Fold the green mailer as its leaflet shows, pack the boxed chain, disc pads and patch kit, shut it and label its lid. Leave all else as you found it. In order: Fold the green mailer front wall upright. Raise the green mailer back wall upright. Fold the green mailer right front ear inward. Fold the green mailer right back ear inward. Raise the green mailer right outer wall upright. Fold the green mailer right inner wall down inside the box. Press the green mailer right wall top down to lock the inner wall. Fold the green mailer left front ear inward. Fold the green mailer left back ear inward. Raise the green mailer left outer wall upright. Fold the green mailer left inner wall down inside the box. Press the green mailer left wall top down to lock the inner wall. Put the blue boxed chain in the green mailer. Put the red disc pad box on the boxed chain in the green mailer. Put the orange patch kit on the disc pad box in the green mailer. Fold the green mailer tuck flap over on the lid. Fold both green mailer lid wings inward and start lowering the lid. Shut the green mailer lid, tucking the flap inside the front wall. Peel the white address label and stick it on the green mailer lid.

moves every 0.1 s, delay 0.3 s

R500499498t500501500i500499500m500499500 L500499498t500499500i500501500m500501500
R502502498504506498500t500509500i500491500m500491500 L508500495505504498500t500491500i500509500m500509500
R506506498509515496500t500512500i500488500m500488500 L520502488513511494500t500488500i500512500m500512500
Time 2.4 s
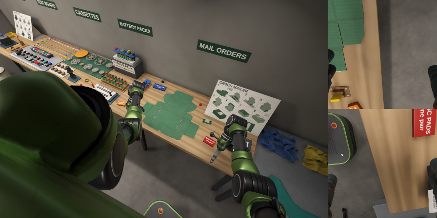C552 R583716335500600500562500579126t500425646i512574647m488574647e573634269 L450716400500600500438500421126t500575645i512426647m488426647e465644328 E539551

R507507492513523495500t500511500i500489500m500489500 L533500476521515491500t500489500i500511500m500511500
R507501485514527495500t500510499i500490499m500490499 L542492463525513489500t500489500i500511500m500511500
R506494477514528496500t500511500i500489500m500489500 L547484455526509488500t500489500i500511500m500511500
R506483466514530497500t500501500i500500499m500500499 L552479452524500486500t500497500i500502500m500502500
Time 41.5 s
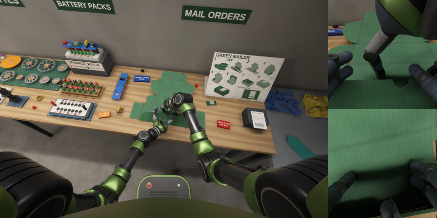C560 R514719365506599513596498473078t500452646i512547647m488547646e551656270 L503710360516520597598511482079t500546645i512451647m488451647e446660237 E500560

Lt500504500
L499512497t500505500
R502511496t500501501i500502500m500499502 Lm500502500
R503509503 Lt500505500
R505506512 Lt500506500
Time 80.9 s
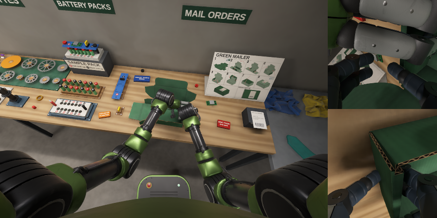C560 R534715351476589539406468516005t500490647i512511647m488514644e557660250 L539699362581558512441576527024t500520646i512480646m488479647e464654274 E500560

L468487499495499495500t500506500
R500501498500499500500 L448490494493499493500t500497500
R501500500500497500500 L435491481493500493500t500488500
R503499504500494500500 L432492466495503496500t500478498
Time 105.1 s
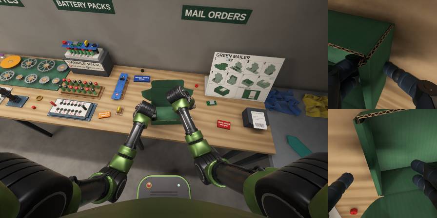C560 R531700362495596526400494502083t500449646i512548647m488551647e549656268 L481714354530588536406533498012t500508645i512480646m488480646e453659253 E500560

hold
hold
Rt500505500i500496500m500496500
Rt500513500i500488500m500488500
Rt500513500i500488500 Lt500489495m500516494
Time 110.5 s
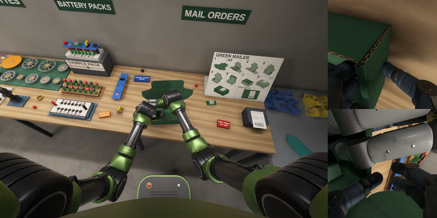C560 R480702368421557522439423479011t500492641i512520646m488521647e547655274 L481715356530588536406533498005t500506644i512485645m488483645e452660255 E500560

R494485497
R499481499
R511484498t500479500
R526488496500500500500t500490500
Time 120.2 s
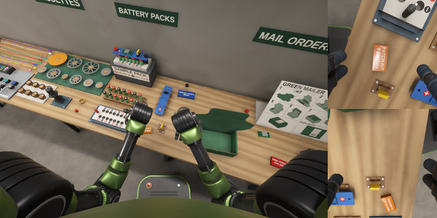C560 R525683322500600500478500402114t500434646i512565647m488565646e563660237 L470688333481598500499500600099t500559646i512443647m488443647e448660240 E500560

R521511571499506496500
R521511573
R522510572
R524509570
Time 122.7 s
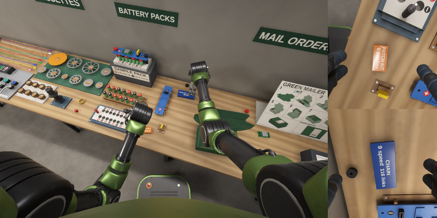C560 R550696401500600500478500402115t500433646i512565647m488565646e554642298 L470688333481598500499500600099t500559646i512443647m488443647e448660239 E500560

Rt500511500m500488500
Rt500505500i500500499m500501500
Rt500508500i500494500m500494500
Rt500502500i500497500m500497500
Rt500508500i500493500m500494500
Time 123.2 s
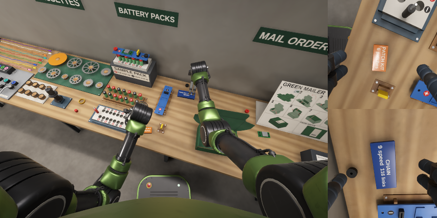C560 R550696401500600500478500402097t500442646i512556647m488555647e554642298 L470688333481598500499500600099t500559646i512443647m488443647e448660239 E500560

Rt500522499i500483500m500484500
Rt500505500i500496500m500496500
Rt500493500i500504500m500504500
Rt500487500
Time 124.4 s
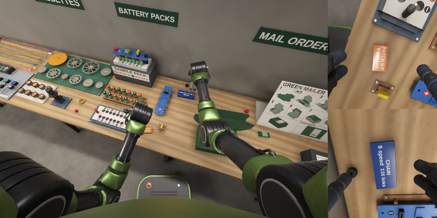C560 R549697401500600500478500402088t500447646i512552647m488552646e554642298 L470688333481598500499500600099t500559646i512443647m488443647e448660239 E500560

R492527500
R498522498
R500519499
R501513499
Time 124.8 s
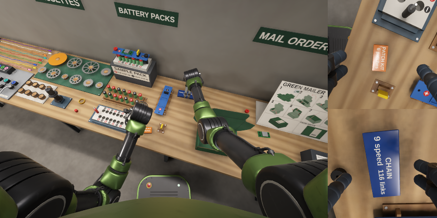C560 R543712402500600500478500402088t500447646i512552647m488553646e551640301 L470688333481598500499500600099t500559646i512443647m488443647e448660239 E500560

R501506499
hold
hold
Rt500503500i500496500m500495500
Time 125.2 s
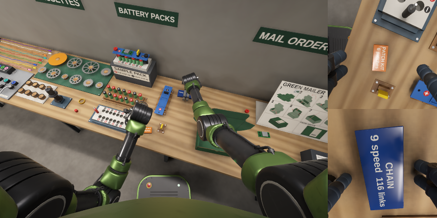C560 R543719402500600500478500402088t500447646i512552647m488553646e550638303 L470688333481598500499500600099t500559646i512443647m488443647e448660239 E500560

Rt500504500i500495500
Rm500494500
Rt500504499i500495500m500494500
Rt500504499i500494500m500494500
Rt500504500m500494500
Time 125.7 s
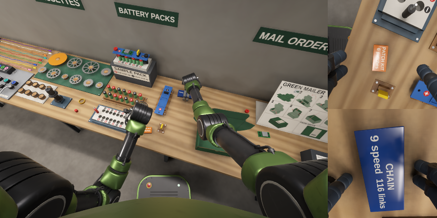C560 R543720402500600500478500402084t500449646i512551646m488550646e550638303 L470688333481598500499500600099t500559646i512443647m488443647e448660239 E500560

Rt500505500i500494500m500494500
Rt500506500i500494500m500494500
Rt500505500m500495500
Rt500505500i500494500m500495500
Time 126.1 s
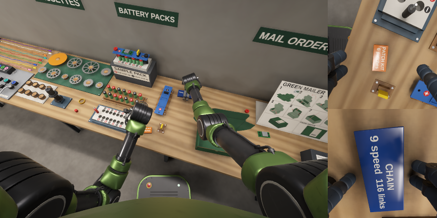C560 R543720402500600500478500402075t500454645i512548646m488545646e550638303 L470688333481598500499500600099t500559646i512443647m488443647e448660240 E500560

Rt500505500m500495500
Rt500505500i500495500m500495500
Rt500505500i500495500m500495500
Rt500505500i500495500m500495500
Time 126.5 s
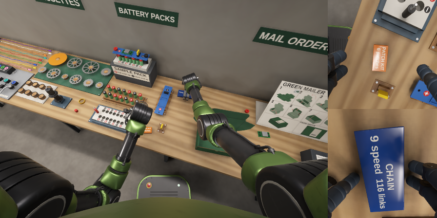C560 R543720402500600500478500402065t500460645i512543646m488540646e550638303 L470688333481598500499500600099t500559646i512443647m488443647e448660240 E500560

Rt500505500i500495500
Rt500505500i500495500m500500501
Rt500501500
Rt500502499i500499500m500498500
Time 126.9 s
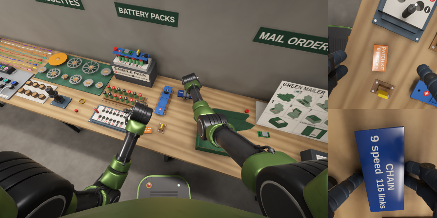C560 R543720402500600500478500402055t500465645i512538646m488537646e550638303 L470688333481598500499500600099t500559646i512443647m488443647e448660240 E500560

Rt500506499i500496500m500494500
Rt500511498i500493500m500491499
Rt500511498i500492499m500490499
Rt500511498i500491499m500490499
hold
Rm500490499
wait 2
R500486500
R501472501
R500458497500501500500
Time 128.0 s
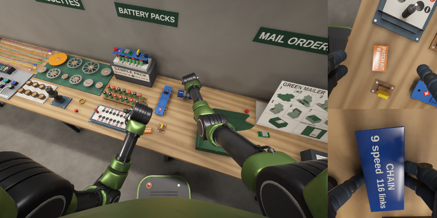C560 R543720402500600500478500402050t500469645i512536646m488536646e551638303 L470688333481598500499500600099t500559646i512443647m488443647e448660240 E500560

R498454486499503499500
R494453467498509498500
R492453450497514496500
R491452439497516495500
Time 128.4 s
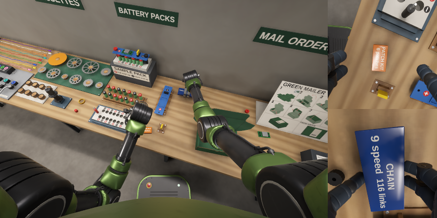C561 R543712402500600500478500403050t500469645i512536646m488536647e551640300 L470688332481598500499500600099t500559646i512443647m488443647e448660239 E500560

R491450436497516495500
R492450436498514495500
R492451437499512495500
R491453435500510494500
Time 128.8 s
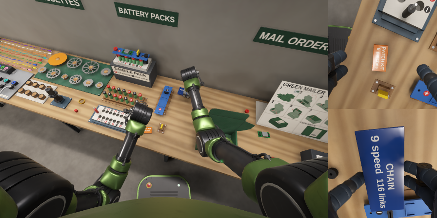C560 R541696388503600498464499407050t500469645i512536646m488536647e550648288 L470688332481598500499500600099t500559646i512443647m488443647e448660239 E500560

R491456432500508494500
R494464427502507495500
R500474423503506496500
R511491422506507498500
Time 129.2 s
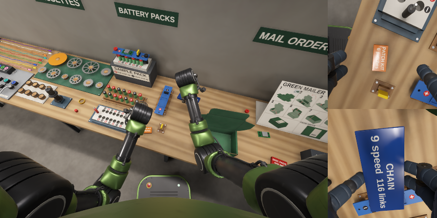C560 R538678365509600497451502413050t500469645i512536646m488536647e549654274 L470688333481598500499500600099t500559646i512443647m488443647e448660239 E500560

R524505424508507500500
R537518430508509503500
R547526438507510505500
R554535451503510508500
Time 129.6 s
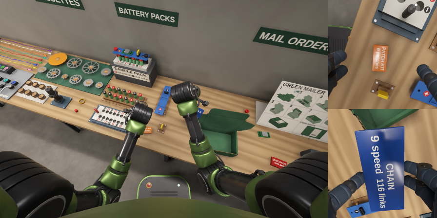C560 R539669339514599501444509418050t500469645i512536646m488536647e553659257 L470688333481598500499500600099t500559646i512443647m488443647e448660240 E500560

R559540465499509509500
R563541485495506508500
R564539500494503505500
R553535508495501503500
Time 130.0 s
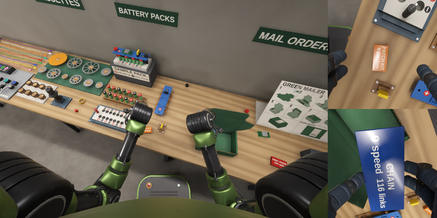C560 R554677317508599508434512426050t500469645i512536646m488536647e565658226 L470688333481598500499500600099t500559646i512443647m488443647e447660240 E500560

R538534508497500501500
R519541504
R505550501
R498553499500499499500
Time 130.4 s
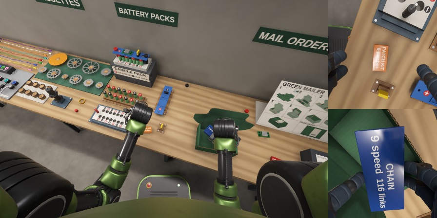C560 R576692315500600502430501429050t500469645i512536646m488536647e557657218 L470688333481598500499500600099t500559646i512443647m488443647e448660240 E500560

R497549499
R499535499
R500521500
R500508500
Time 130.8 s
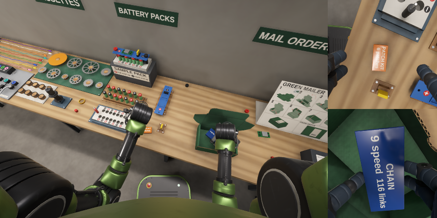C560 R580709316499600500430500429050t500469645i512536646m488536647e555657218 L470688333481598500499500600099t500559646i512443647m488443647e447660240 E500560

hold
hold
R500501498t500508499i500493499m500492499
Rt500503500i500498500m500497500
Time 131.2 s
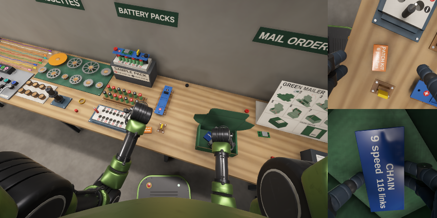C560 R580719316500600500430500428050t500469645i512536646m488536647e555657218 L470688333481598500499500600099t500559646i512443647m488443647e448660240 E500560

Rt500499500i500501500m500501500
Rt500498500i500502500m500503500
R499501499t500497500i500504500m500504500
Rt500496500i500505500m500505500
Rt500492500i500506500m500506500
Rt500491500i500506500m500506500
Rt500492500
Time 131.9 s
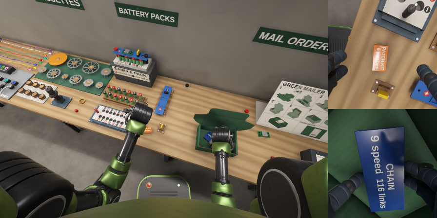C560 R580719316500600500430500429054t500466645i512537646m488537646e555657218 L470688333481598500499500600099t500559646i512443647m488443647e448660240 E500560

Rt500495500i500504501m500504501
R500499498t500499500i500502501m500502501
R500494498t500507499i500496500m500496500
R500487498t500516498i500488499m500488499
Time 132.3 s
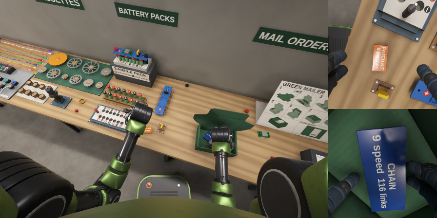C560 R580719316500600500430500428067t500458645i512542646m488542646e555657218 L470688333481598500499500600099t500559646i512443647m488443647e448660240 E500560

R500476499t500523496i500481498m500481498
R500467499t500496501i500501500m500501500
R500455499
R500448499
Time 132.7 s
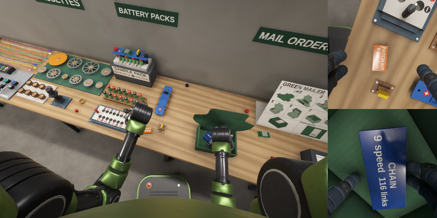C560 R580717316500600500430500429059t500463645i512539646m488539647e555657218 L470688333481598500499500600099t500559646i512443647m488443647e448660240 E500560

R499451499
R499461499
R499477499
R500489499
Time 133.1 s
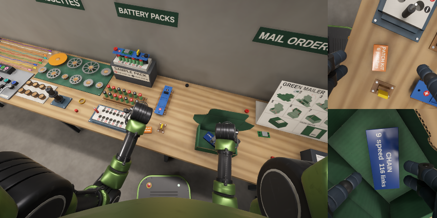C560 R580703316500600501430500429061t500461646i512539646m488539647e555657218 L470688333481598500499500600099t500559646i512443647m488443647e448660240 E500560

hold
hold
hold
R511500494499506499500t500491500i500508500m500508500
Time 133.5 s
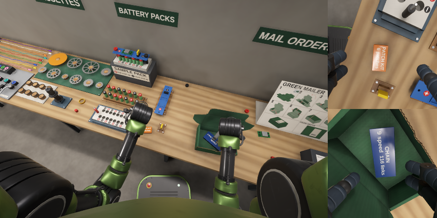C560 R580693316500600500430500428064t500459646i512540646m488540646e555657220 L470688333481598500499500600099t500559646i512443647m488443647e448660240 E500560

R524501487497513499500t500483500i500517500m500517500
R542501477495522499500t500477500i500523500m500524500
R554501469493529499500i500518500
R561501464493531500500
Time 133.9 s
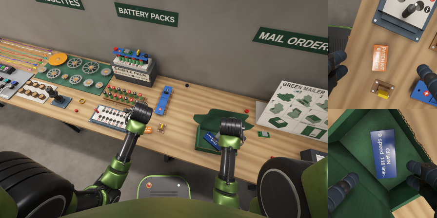C560 R582693315500600499427500431072t500455646i512544647m488544647e555657220 L470688333481598500499500600099t500559646i512443647m488443647e448660240 E500560

R563501464494530500500
R565502467495527500500m500501500
R567502471497523500500
R568502474497521498500
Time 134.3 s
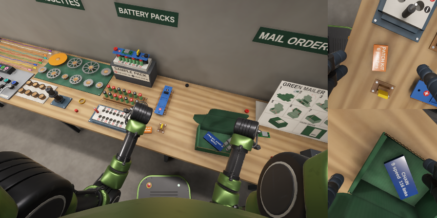C560 R601693304498600492409495460112t500435646i512564647m488565647e551658225 L470688333481598500499500600099t500559646i512443647m488443647e448660240 E500560

R568502476496520496500
R568501475494522494500
R567502473493525493500
R568502472493528495500
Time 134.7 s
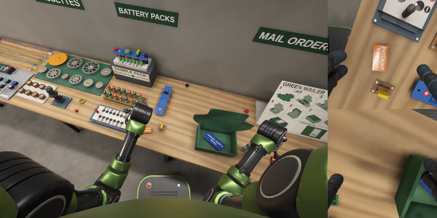C560 R625694295495599489401494488113t500435646i512565647m488565647e552660236 L470688333481598500499500600099t500559646i512443647m488443647e448660240 E500560

R567503472495529497500
R558502477497524499500
R544501482499518500500
R525500489
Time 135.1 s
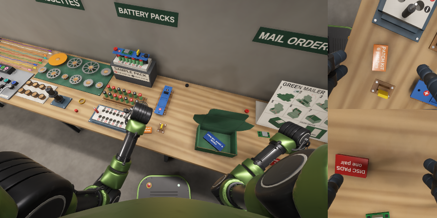C560 R649695285496598482402500520113t500435646i512565647m488565647e564660247 L470688333481598500499500600099t500559646i512443647m488443647e448660240 E500560

hold
R501498498500501499500
hold
hold
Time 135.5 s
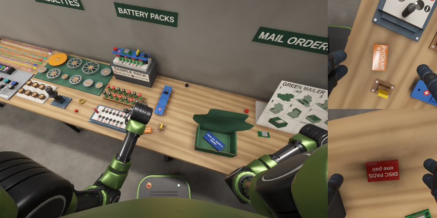C560 R663696280492598482408500539113t500435646i512565647m488565647e577658254 L469688333481598500499500600099t500559646i512443647m488443647e447660240 E500560

R501513504
R503528508
R504541511
R504544512
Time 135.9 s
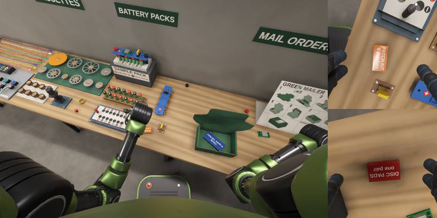C560 R664696280493598482408500540113t500435646i512565647m488565647e578657254 L470688333481598500499500600099t500559646i512443647m488443647e447660240 E500560

R502537508
R500527504
R499521500
R499519499
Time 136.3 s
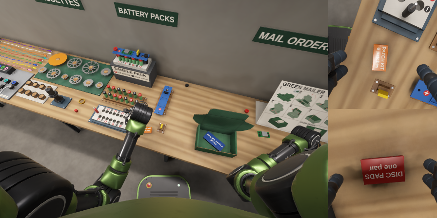C560 R665710284492598482408500540113t500435646i512565647m488565647e579657256 L469688333481598500499500600099t500559646i512443647m488443647e447660240 E500560

R499513498
hold
R499501499
hold
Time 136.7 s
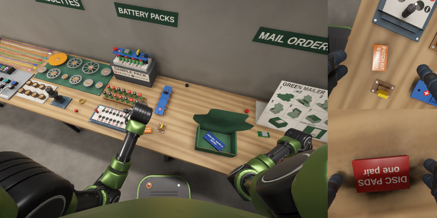C560 R665719285493598482408500539113t500435646i512565647m488565647e580657256 L469688333481598500499500600099t500559646i512443647m488443647e447660240 E500560

Rm500499500
R499500499500500500500t500503500i500496500m500496500
Rt500504500m500495500
Rt500504500i500496500m500494501
Rt500504500i500496500m500494501
Rt500504500i500496500m500493501
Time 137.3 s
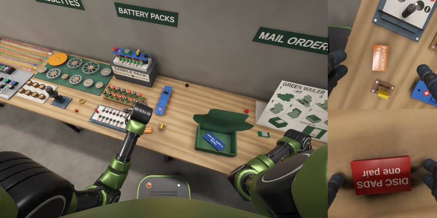C560 R665719285492598483408500539110t500436646i512563647m488565646e580657256 L470688333481598500499500600099t500559646i512443647m488443647e447660240 E500560

Rt500504500i500496500
Rt500504500i500496500
Rt500504500i500496500m500494501
Rt500504500i500496500
Rt500504500i500495500
Rt500504500i500495500m500494501
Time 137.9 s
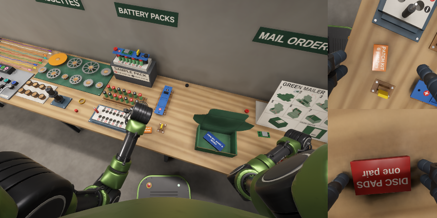C560 R665719285492598483408499539098t500444646i512556647m488561646e580657256 L470688333481598500499500600099t500559646i512443647m488443647e447660240 E500560

Rt500504500i500495500
Rt500504500i500495500m500494500
Rt500504500i500495500m500499500
Rt500504500i500495500
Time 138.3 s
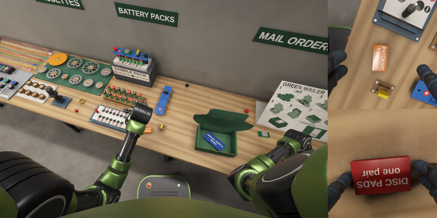C560 R665719285492598483408499539090t500448646i512550647m488560646e580657256 L470688333481598500499500600099t500559646i512443647m488443647e447660240 E500560

Rt500504500i500495500
Rt500502500i500498500m500495501
Rt500506500i500495500m500491501
Rt500511499i500491499m500488501
hold
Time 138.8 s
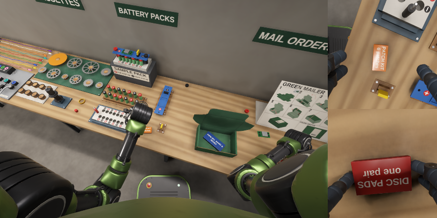C560 R665719285492598483408499539083t500452646i512546647m488559646e580657256 L470688333481598500499500600099t500559646i512443647m488443647e447660240 E500560

Rt500511499i500487499m500489501
Rt500511499i500484499
Ri500483499
hold
hold
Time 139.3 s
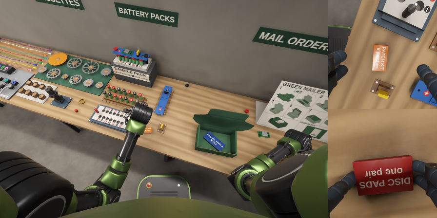C560 R665719285492598483408499539077t500456645i512547646m488552646e580657256 L470688333481598500499500600099t500559646i512443647m488443647e448660240 E500560

R501486499
R501473498
R499463499m500494500
R493465501500499500500
R480473506501495501500
R464482511502491502500
